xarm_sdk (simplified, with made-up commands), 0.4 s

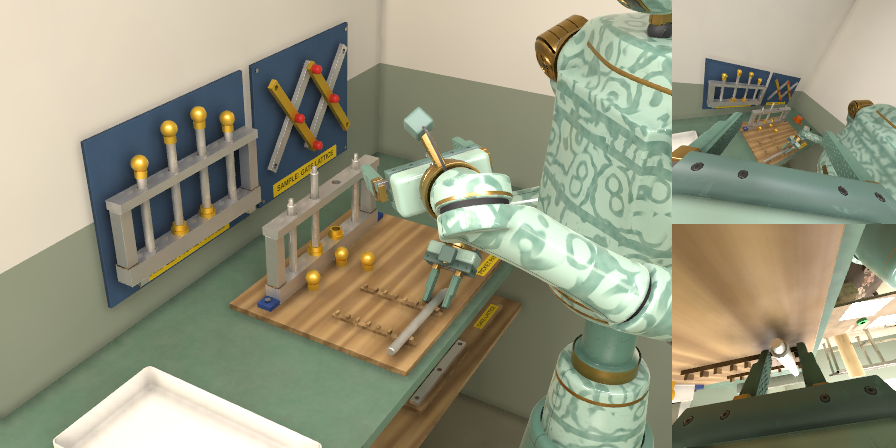R 234 -293 33, 51 49 -71, -69 72 0, 36. L 483 204 620, -4 -98 -19, -98 0 20, 110. Base. Camera 806 1083 1057, -21 -84 -49, -97 25 0
right.set_servo_cartesian([233.6, -293.1, 33.4, 179.8, 44.7, -136.6])
right.set_gripper_position(277)
left.set_servo_cartesian([483.0, 203.7, 620.5, 133.5, -74.1, -44.6])
left.set_gripper_position(850)
base.move(0.0, 0.0, 0.0)

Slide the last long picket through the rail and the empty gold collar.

right.set_servo_cartesian([233.8, -293.0, 33.1, 179.8, 44.7, -136.6])
right.set_gripper_position(0)
left.set_servo_cartesian([483.2, 203.4, 620.4, 133.5, -74.1, -44.6])
